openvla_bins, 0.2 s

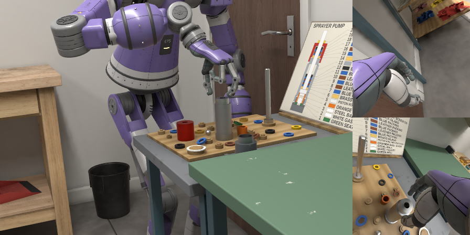R 117 -71 1219, 7 97 22, 82 7 -56, 48, tips 15 15 124, 23 78 125, 6 78 125, -10 40 66. L 318 271 1807, 7 97 22, -61 -13 78, 34, tips 15 -22 124, 21 -72 125, 4 -71 126, -12 -72 122. Base. Camera 1121, -7 -97 -22

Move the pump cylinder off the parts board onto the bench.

129 137 129 128 128 128 129 128 128 128 128 128 128 128 128 128 128 128 128 128 128 128 128 128 128 91 128 128 128 128 128 128 128 128 128 128 128 128 128 128 128
